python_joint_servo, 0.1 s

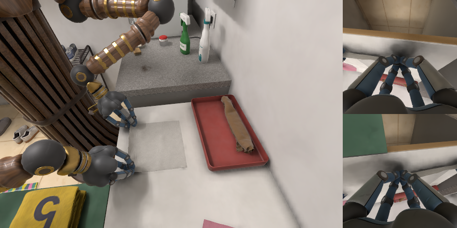R joints 84 70 -100 130 70 -65 -24, 569 -274 847, 32 39 -86, 26 84 47, 4, tips 0 -11 180, 11 -1 183, -2 13 182, -10 0 183. L joints 6 93 -115 134 51 -92 113, 469 -68 847, 53 1 -85, -79 34 -50, 4, tips 0 12 179, 12 3 180, 0 -11 182, -11 -1 183. Torso joints 251. Base. Camera 834 -444 1419, -26 62 -74, 94 33 -5
right.servo_j([1.471, 1.221, -1.741, 2.271, 1.225, -1.142, -0.414])
right.gripper.move(0.004)
right.move_thumb(0.000, -0.011, 0.180)
right.move_index(0.011, -0.001, 0.183)
right.move_middle(-0.002, 0.013, 0.182)
right.move_ring(-0.010, 0.000, 0.183)
left.servo_j([0.113, 1.629, -1.999, 2.342, 0.882, -1.613, 1.981])
left.gripper.move(0.004)
left.move_thumb(0.000, 0.012, 0.179)
left.move_index(0.012, 0.003, 0.180)
left.move_middle(0.000, -0.011, 0.182)
left.move_ring(-0.011, -0.001, 0.183)
torso.move(0.251)
base.move(0.000, 0.000, 0.000)

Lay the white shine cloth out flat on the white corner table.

right.servo_j([1.472, 1.223, -1.740, 2.272, 1.227, -1.143, -0.414])
right.gripper.move(0.024)
right.move_thumb(0.000, -0.020, 0.179)
right.move_index(0.025, 0.001, 0.181)
right.move_middle(0.000, 0.023, 0.179)
right.move_ring(-0.026, 0.000, 0.180)
left.servo_j([0.114, 1.629, -1.996, 2.345, 0.885, -1.616, 1.982])
left.gripper.move(0.023)
left.move_thumb(0.000, 0.021, 0.179)
left.move_index(0.021, 0.000, 0.178)
left.move_middle(0.000, -0.023, 0.178)
left.move_ring(-0.023, 0.000, 0.178)
